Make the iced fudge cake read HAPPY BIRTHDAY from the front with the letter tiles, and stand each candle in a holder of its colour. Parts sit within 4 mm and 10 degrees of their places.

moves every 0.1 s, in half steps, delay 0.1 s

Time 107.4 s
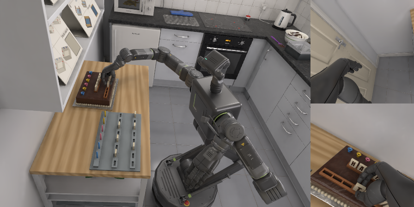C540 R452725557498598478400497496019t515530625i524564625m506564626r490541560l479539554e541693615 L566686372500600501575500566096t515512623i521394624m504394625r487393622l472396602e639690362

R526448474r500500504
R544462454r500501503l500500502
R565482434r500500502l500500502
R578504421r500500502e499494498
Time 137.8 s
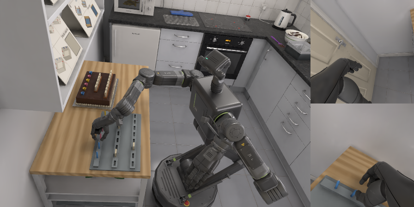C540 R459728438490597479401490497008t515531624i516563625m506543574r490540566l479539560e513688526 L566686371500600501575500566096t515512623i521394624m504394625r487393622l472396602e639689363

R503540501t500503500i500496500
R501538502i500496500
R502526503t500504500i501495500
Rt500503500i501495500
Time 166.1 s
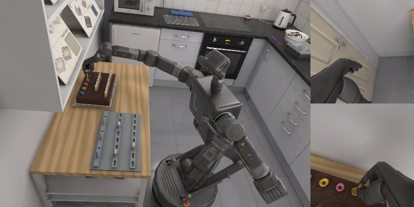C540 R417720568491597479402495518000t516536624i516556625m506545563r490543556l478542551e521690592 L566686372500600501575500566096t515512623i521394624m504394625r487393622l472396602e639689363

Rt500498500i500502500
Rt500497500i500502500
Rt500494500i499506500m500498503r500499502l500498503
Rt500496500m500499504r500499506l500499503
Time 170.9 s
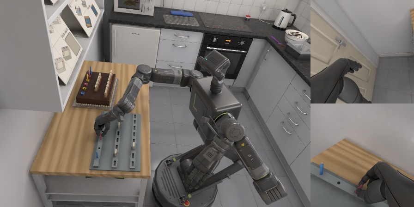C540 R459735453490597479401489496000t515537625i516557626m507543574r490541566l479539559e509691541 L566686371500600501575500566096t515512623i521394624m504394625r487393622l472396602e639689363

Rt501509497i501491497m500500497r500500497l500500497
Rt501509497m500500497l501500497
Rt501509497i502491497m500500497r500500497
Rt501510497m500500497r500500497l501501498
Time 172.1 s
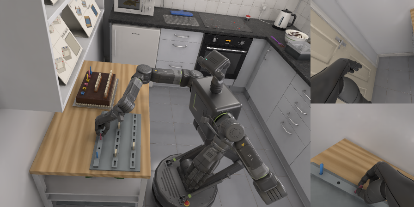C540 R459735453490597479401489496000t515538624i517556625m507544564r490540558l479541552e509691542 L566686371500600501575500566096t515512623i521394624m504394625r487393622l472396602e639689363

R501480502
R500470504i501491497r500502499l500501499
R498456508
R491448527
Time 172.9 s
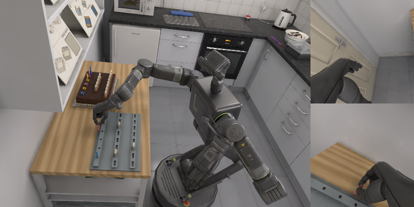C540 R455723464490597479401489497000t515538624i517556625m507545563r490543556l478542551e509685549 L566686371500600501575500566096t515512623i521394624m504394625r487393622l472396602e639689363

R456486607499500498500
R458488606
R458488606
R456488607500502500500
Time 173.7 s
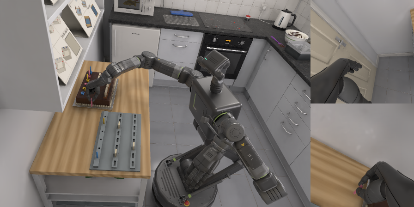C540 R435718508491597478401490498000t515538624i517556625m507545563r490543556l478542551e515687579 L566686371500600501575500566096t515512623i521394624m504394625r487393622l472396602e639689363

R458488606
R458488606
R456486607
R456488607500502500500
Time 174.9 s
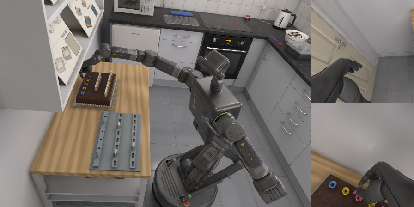C540 R417715550491597478400491500000t515538624i517556625m507545563r490543556l478542551e518688587 L566686372500600501575500566096t515512623i521394624m504394625r487393622l472396602e639689363

hold
hold
R501498513499498498500
R501500525499498494500
R500502531
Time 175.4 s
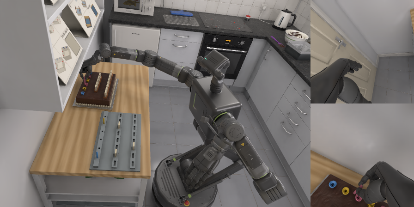C540 R417715552492597478400492500000t515538624i517556625m507545563r490543556l478542551e518688586 L566686372500600501575500566096t515512623i521394624m504394625r487393622l472396602e639689363

R500504523499500494500
R501510516
R501514506
R504516502
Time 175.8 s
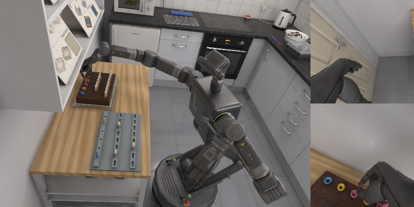C540 R417717555496597477400495500000t515538624i517556625m507545563r490543556l478542551e517689586 L566686372500600501575500566096t515512623i521394624m504394625r487393622l472396602e639689363

R503514501
hold
hold
R503498501
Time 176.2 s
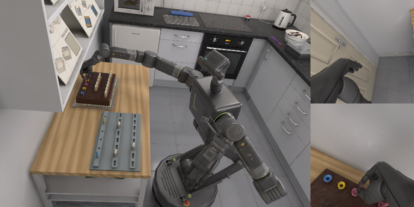C540 R417719556495597477400495500000t515538624i517556625m507545563r490543556l478542551e518690587 L566686372500600501575500566096t515512623i521394624m504394625r487393622l472396602e639689363

hold
hold
R501504502t501505498i500495498
R501508502t500501500i500499500
Rt500499500i500501500
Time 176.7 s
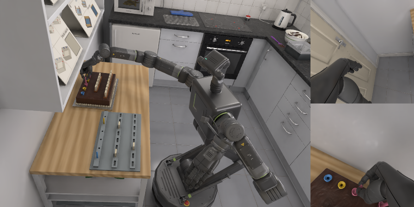C540 R417720556495597477400495500000t515538624i516556625m507545563r490543556l478542551e518690587 L566686372500600501575500566096t515512623i521394624m504394625r487393622l472396602e639689363

R503500501t500498500i500502500
Rt500498500i500502500
Rt500497500i500503500
Rt500494500i499505500m500500502r500499504l500498503
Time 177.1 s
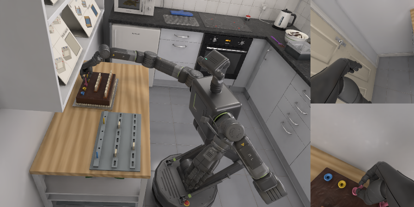C540 R417721556495597477400495500001t515536624i516559625m507545563r490543556l478542551e518690587 L566686372500600501575500566096t515512623i521394624m504394625r487393622l472396602e639689363

R502494499m500499507l500499503
R503474498t500496500i499503500m500500505r500497504l501498506
R508454490m500500503r500499505l501499504
R519450469i500501500m499500502r500499505l500500503
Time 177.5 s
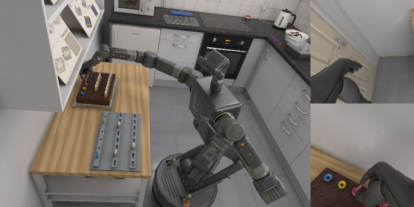C540 R417720555495597477400495500008t515530624i515563625m507544568r490541560l478540554e518690587 L566686372500600501575500566096t515512623i521394624m504394625r487393622l472396602e639689363

R533462444501498502500r500500504l500500502
R546484422m500500502
R555502407501498502500m500500502
R558512400m500500502r500500501l500500501
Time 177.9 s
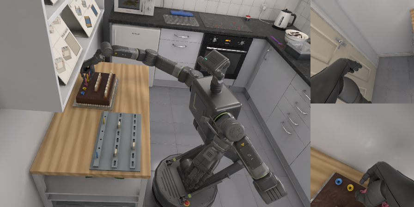C540 R422712546495597478400494499009t515530624i515565625m506544570r490540565l478540558e519687588 L566686372500600501575500566096t515512623i521394624m504394625r487393622l472396602e639689363

R561514401499498503500m500500502e502496503
R560512399m500500502
R560512399499498503500m500500502l501499501
R560514399501498502500
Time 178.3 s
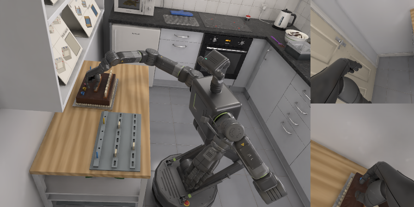C540 R434715525493597478400492498009t515530624i515565625m506544573r490540566l478540559e519687589 L566686372500600501575500566096t515512623i521394624m504394625r487393622l472396602e639689363

R560516399
R557518403501500502500
R557522403
R556528404501498502500
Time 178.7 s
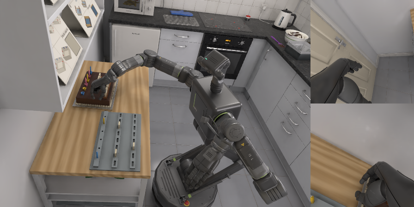C540 R446719505492597479400491498009t515530624i515565625m506544574r490540566l479539560e516687583 L566686371500600501575500566096t515512623i521394624m504394625r487393622l472396602e639689363

R555532407
R545528425499498503500
R534522448
R517510475
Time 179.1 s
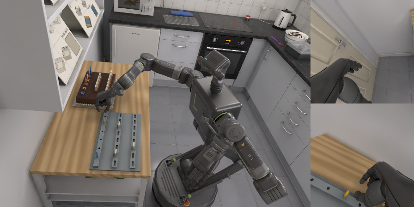C540 R456725486491597479401490497009t515530624i515565625m506544574r490540566l479539560e512688573 L566687371500600501575500566096t515512623i521394624m504394625r487393622l472396602e639689363

hold
R501498502
hold
hold
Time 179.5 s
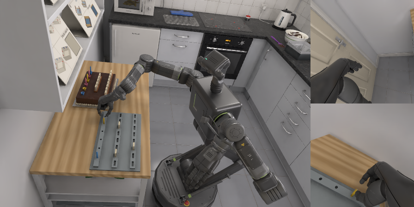C540 R458727483490597479401489496009t515530624i515565625m506544574r490540566l479539560e512689570 L566686372500600501575500566096t515512623i521394624m504394625r487393622l472396602e639689363

R501516502
R501534502499500498500t500502500i500497500
R502544503t500504500i500495500
R500536504i500495500
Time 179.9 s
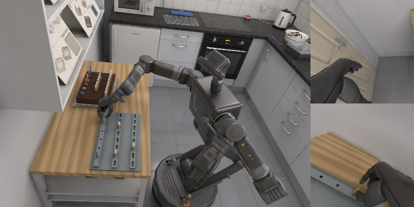C540 R458732483491597479401490496007t515531624i515562626m506544574r490540566l479539560e511691570 L566686371500600501575500566096t515512623i521394624m504394625r487393622l472396602e639689363

R502522503t500504500i501495500
R501506502t500504500i501495500
Ri501495500
Rt500504500i500495500
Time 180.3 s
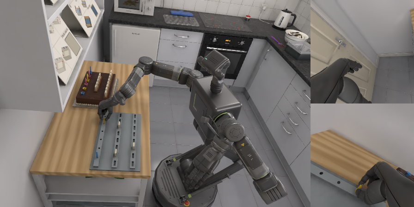C540 R459735483491597479401490497000t515535624i516557626m506544574r490540566l479539560e511693570 L566686371500600501575500566096t515512623i521394624m504394625r487393622l472396602e639689363

Rt500501499i500497499
Rt500506498i501494497m500500499r500500499l500500499
Rt501510497i502490496m500500497r500500497l500500497
Rt501511496i502490496l501500497
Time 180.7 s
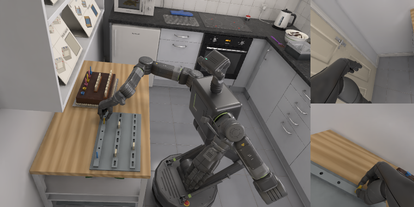C540 R458735483491597479401490496000t515536624i516555625m506544573r490540565l479539558e511693570 L566686371500600501575500566096t515512623i521394624m504394625r487393622l472396602e639689363

Rt501511496m500500497r500500497
R501496502i501489496m500500497r500500497l501501497
R501490502t501510497m500500497r500500497
R501484502m500500497r500500497l500500498
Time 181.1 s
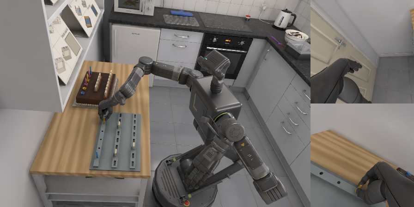C540 R458735483491597479401490497000t515537624i516555625m506544569r490540561l479540555e511693570 L566686371500600501575500566096t515512623i521394624m504394625r487393622l472396602e639689363

R502480503m500500497r500500497l500500498
R500470504
R496456509t501511497m500500497r500501498l500501498
R485448521
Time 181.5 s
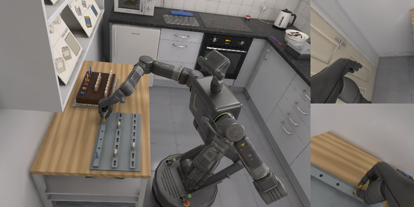C540 R458730483491597479401490497000t515536624i516554625m507544566r491540558l479540553e512690571 L566686371500600501575500566096t515512623i521394624m504394625r487393622l472396602e639689363

R473450540500502500500
R456460563i502490496m500501498r499501499l500501499
R445472579
R437480589499502498500
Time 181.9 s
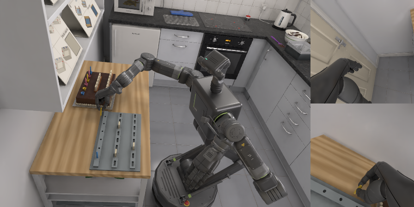C540 R452722492491597479401490497000t515537624i516555625m507545564r490541557l479541551e513688574 L566686371500600501575500566096t515512623i521394624m504394625r487393622l472396602e639689363

R435482592r500501499
R437480591
R437480591500502500500
R436480590
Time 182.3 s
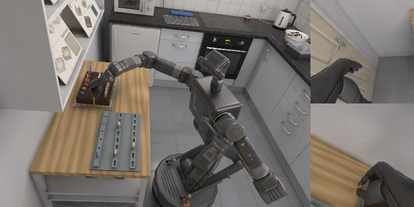C540 R437718512492597478400491498000t515537624i517555625m507545563r490542556l478541551e516688582 L566686371500600501575500566096t515512623i521394624m504394625r487393622l472396602e639689363

R435482592499502498500
R437482591
R437484591
R444490580500502500500
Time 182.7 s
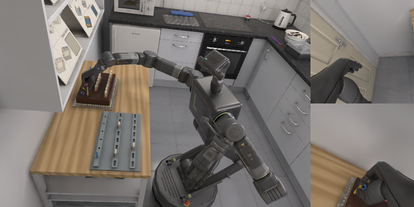C540 R423715529493597478400493499000t515537624i517555625m507545563r490542556l478541551e516688583 L566686372500600501575500566096t515512623i521394624m504394625r487393622l472396602e639689363

R456496563
R474498538
R490498518
hold
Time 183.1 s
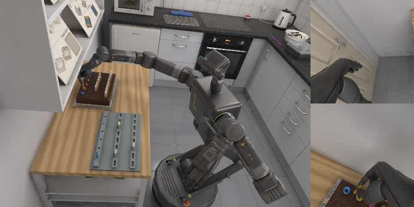C540 R417715538493597478400493500000t515537624i517555625m507545563r490542556l478541551e515687580 L566686372500600501575500566096t515512623i521394624m504394625r487393622l472396602e639689363

hold
hold
R500498514498500497500
R500500526496500493500
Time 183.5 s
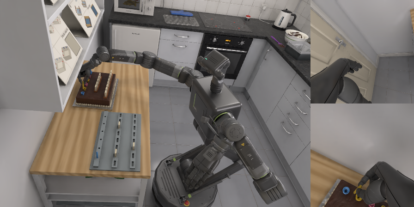C540 R417715539494597478400494500000t515537624i517555625m507545563r490542556l478541551e515687580 L566686372500600501575500566096t515512623i521394624m504394625r487393622l472396602e639689363

R499502529496500493500
R501506525499500494500
R501510516500500496500
R501514506
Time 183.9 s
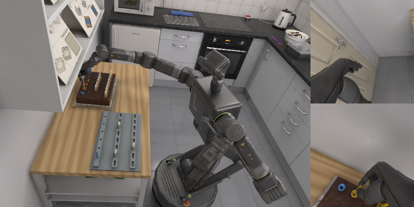C540 R417716544498597476400498500000t515537624i517555625m507545563r490542556l478541551e515688580 L566686372500600501575500566096t515512623i521394624m504394625r487393622l472396602e639689363

R501516502
R501514502
R501510502t502511496i501490497r500501499
hold
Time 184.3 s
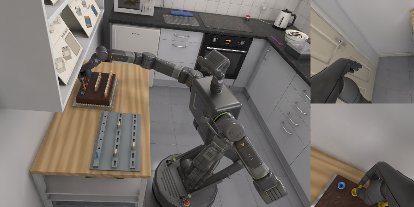C540 R417720544498597476400498500000t515537624i516555625m507545563r490542556l478541551e515689580 L566686372500600501575500566096t515512623i521394624m504394625r487393622l472396602e639689363

hold
hold
R503502501t501505498i501494498
R503506501t500501500i500501500
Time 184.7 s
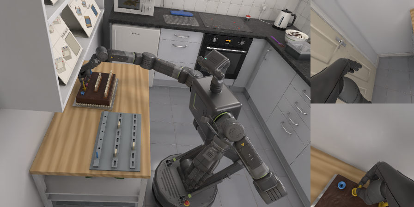C540 R417720544498597476400498500000t516537624i516555626m507545563r490543556l478541551e515689580 L566686372500600501575500566096t515512623i521394624m504394625r487393622l472396602e639689363

Rt500499500
R502500503t500499500i500502500
Rt500498500i500502500
R501498502t500497500i499503500
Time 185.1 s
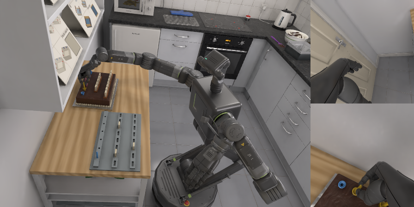C540 R417721544498597476400498500001t515535624i516557626m507545563r490543556l478541551e515690581 L566686372500600501575500566096t515512623i521394624m504394625r487393622l472396602e639689363

Rt500494500i499507500m500498503r500499504l500500502
R502494499m500499504r500499503l500499503
R503476498t500497500m500499507r500498506l500498506
R505456492r500499504
